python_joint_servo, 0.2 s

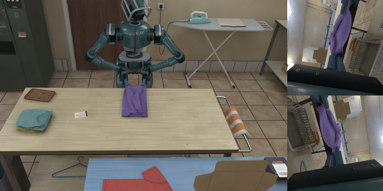R joints 76 30 -122 117 -29 -84 29, 498 -66 870, 97 21 -10, 10 -1 99, 4. L joints 75 31 -121 117 -29 -84 27, 496 64 870, 97 -21 -10, -10 0 -99, 4. Torso joints 342. Base. Camera 2238 -36 2050, -80 5 -59, 4 100 3
right.servo_j([1.321, 0.527, -2.136, 2.034, -0.505, -1.466, 0.507])
right.gripper.move(0.004)
left.servo_j([1.300, 0.533, -2.111, 2.039, -0.509, -1.460, 0.473])
left.gripper.move(0.004)
torso.move(0.342)
base.move(0.000, 0.000, 0.000)

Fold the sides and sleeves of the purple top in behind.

right.servo_j([1.319, 0.527, -2.137, 2.038, -0.507, -1.469, 0.505])
right.gripper.move(0.000)
left.servo_j([1.298, 0.531, -2.111, 2.040, -0.510, -1.464, 0.472])
left.gripper.move(0.001)
